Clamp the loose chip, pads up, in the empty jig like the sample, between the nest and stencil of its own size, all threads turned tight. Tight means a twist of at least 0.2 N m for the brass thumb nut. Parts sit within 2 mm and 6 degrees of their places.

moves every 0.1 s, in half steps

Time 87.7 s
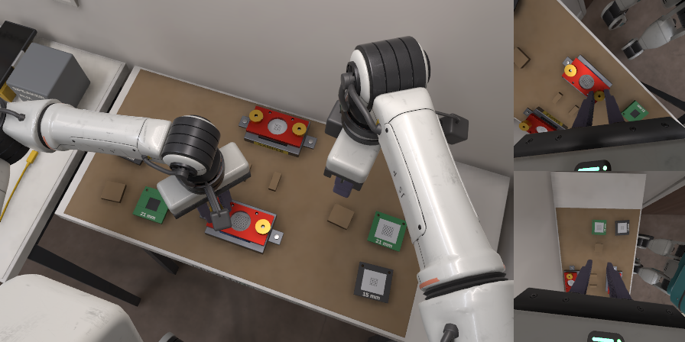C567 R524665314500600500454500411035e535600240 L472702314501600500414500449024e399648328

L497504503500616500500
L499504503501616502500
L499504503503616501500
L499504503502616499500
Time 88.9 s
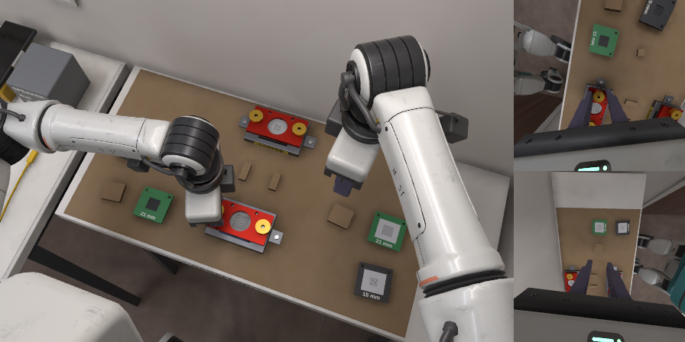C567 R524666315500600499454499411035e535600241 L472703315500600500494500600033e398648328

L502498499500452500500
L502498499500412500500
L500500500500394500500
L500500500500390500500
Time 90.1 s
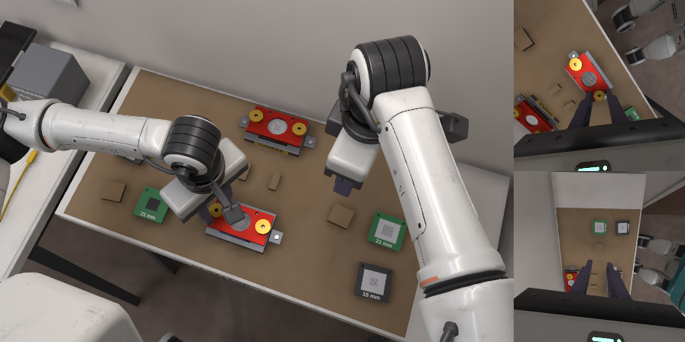C567 R524665315500600500454500411035e535600241 L472703314500600500434500425033e399647328

L500500500500390500500
L500500500500390500500
L500500500500390500500
L500500500500390500500
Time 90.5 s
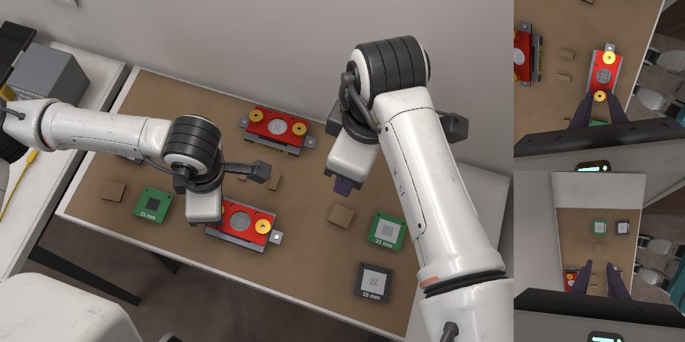C567 R524666315500600499454499411035e535600241 L472703314500600500513500401033e399647328

L500500500500390500500
L500500500500390500500
L500500500500390500500
L500500500500390500500
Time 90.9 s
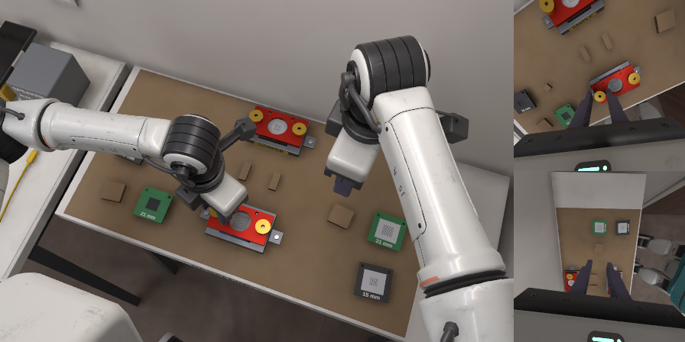C567 R524666315500600500454499411035e535600241 L472703314500600500583500444033e399647328

L500500500500390500500
L500500500500390500500
L500500500500390500500e502492499
L500500500500390500500
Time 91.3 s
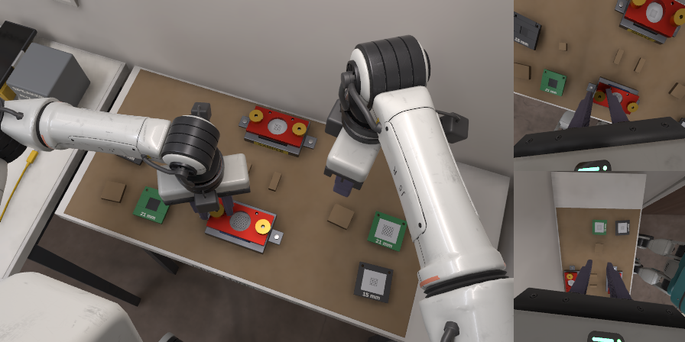C567 R524665315500600500454500411035e535600241 L472703314501600500597499525033e398646328

L500500500500390500500
L500502500500398500480
L500502500500438500500
L500500500500480500500
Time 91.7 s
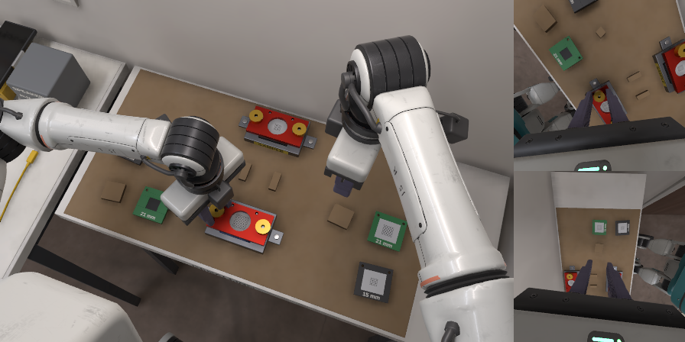C567 R524666315500600499454499411035e535600241 L472703314501600500566499575033e398646328

L500500500
hold
L500500500500500500500
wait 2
L500500500500548500500
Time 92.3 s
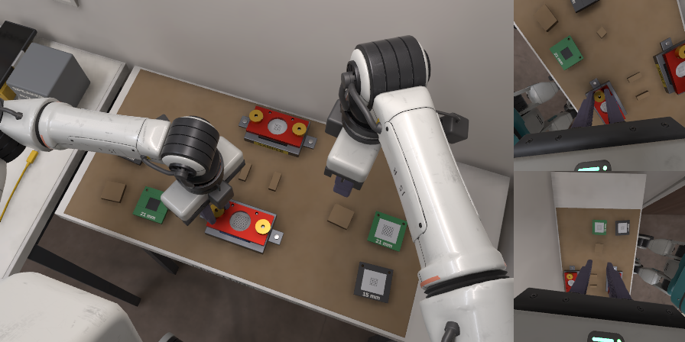C567 R524666315500600500454500411035e535600241 L472703314501600500566499575025e398646328

L500500500500594500500
L500500500500608500500
L500500500501610502500
L499500498501610502500
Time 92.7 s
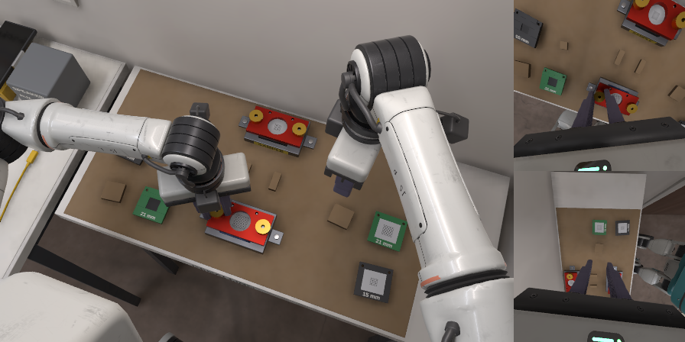C567 R524666315500600500454499411035e535600241 L472703315500600500600500507025e399647328

L499500498500610500500
L497500499500610500500e499498503
L497500499500610500500
L497500499500610500500
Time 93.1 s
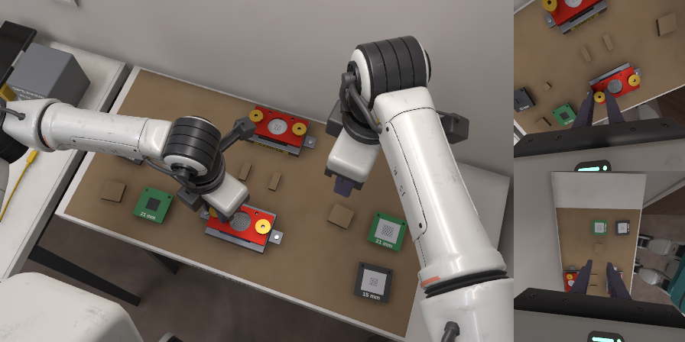C567 R524666315500600499453499411035e535600241 L472703314501600500572500430025e399647328

L496500500500610500500
L496500500501610502500
L496500501501610502500
L496500501501610502500
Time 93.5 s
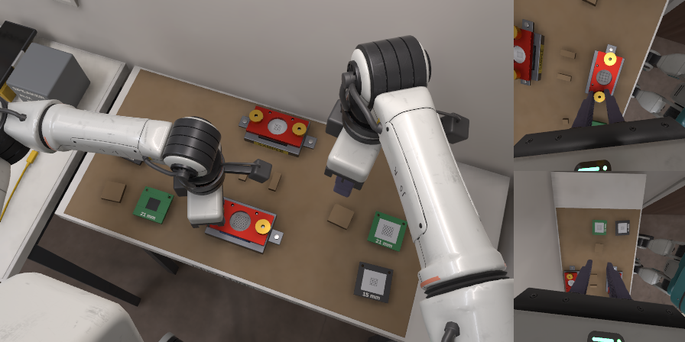C567 R524666315500600500454500411035e535600241 L472703314501600500495500400024e399648328

L496500501501610502500
L496500501501610502500
L497500503500610500500e500494500
L497500503500610500500
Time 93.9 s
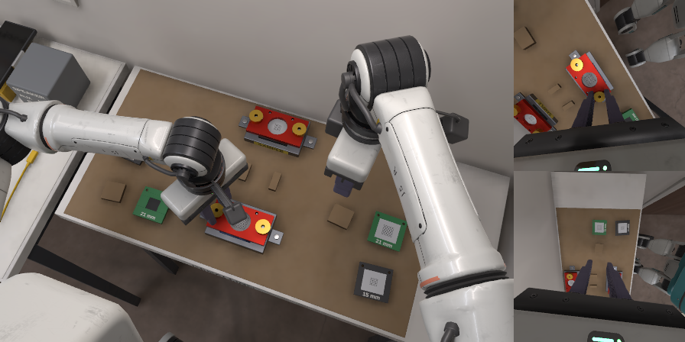C567 R524666315500600500454500411035e535600241 L472703314501600499421500438024e399648328

L497500503503610501500
L497500503503610501500
L498500505502610499500
L498500505500610500500
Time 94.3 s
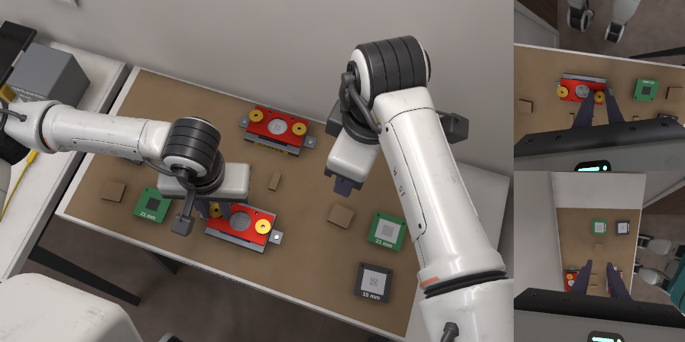C567 R524665315500600500454500411035e535600241 L472703314501600500402501518024e399648328

L500500504500610500500
L500500504502610499500
L500500504502610499500
L500500504502610499500
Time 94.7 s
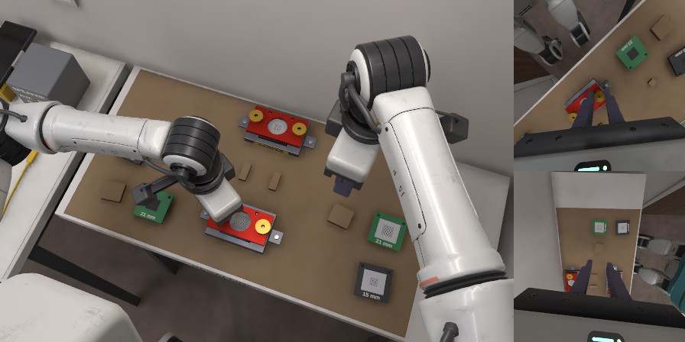C567 R524665315500600500454500411035e535600241 L472703314500600499449501586024e399649328

L501500504502602499510
L501500502502562499509
L501500502502520499500
hold
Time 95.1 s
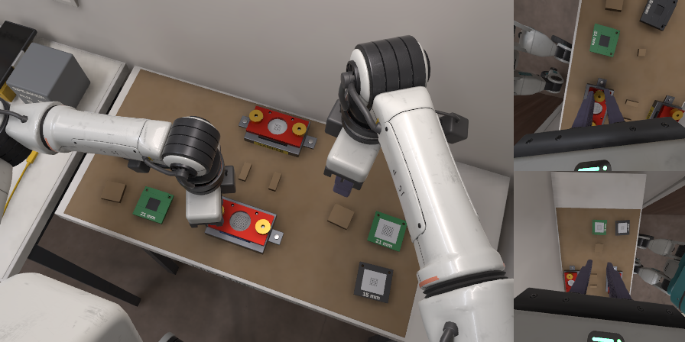C567 R524666315500600500454500411035e535600241 L472703314500600500496500600024e399649328

hold
L500500500500500500500
L500500500500492500500
L500500500500452500500
